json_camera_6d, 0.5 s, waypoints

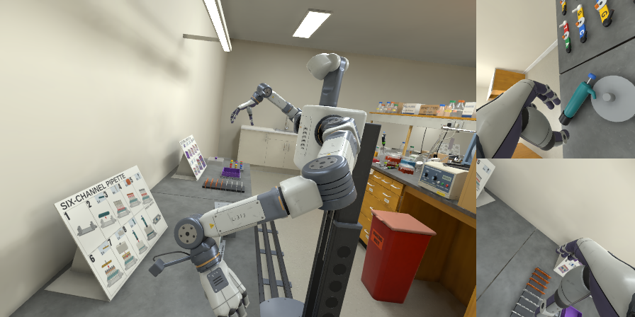R 24 -211 1424, -12 97 22, -99 -11 -4, 96, tips 15 -12 123, 21 106 124, 4 106 125, -13 107 122, -28 104 102. L -22 371 553, 22 87 44, -49 -29 82, 46, tips 15 -16 124, 23 -78 125, 6 -77 125, -10 -40 66, -21 -39 60. Base. Camera 565, 12 -97 -22
{"right": {"position": [0.024, -0.211, 1.424], "rotation": [0.015, 0.221, -0.975, -0.993, -0.112, -0.041], "gripper": 0.096, "thumb": [0.015, -0.012, 0.123], "index": [0.021, 0.106, 0.124], "middle": [0.004, 0.106, 0.125], "ring": [-0.013, 0.107, 0.122], "little": [-0.028, 0.104, 0.102]}, "left": {"position": [-0.022, 0.371, 0.553], "rotation": [-0.846, 0.393, -0.360, -0.486, -0.292, 0.824], "gripper": 0.046, "thumb": [0.015, -0.016, 0.124], "index": [0.023, -0.078, 0.125], "middle": [0.006, -0.077, 0.125], "ring": [-0.010, -0.040, 0.066], "little": [-0.021, -0.039, 0.060]}, "base": [0.000, 0.000, 0.000]}

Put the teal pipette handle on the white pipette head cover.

{"right": {"position": [0.024, -0.211, 1.424], "rotation": [0.015, 0.221, -0.975, -0.993, -0.112, -0.041], "gripper": 0.096, "thumb": [0.015, -0.012, 0.123], "index": [0.021, 0.106, 0.124], "middle": [0.004, 0.106, 0.125], "ring": [-0.013, 0.107, 0.122], "little": [-0.028, 0.104, 0.102]}, "left": {"position": [-0.022, 0.411, 0.525], "rotation": [-0.729, 0.465, -0.503, -0.651, -0.241, 0.720], "gripper": 0.047, "thumb": [0.014, -0.016, 0.124], "index": [0.023, -0.078, 0.125], "middle": [0.006, -0.078, 0.125], "ring": [-0.010, -0.041, 0.066], "little": [-0.020, -0.039, 0.060]}, "base": [0.000, 0.000, 0.000]}
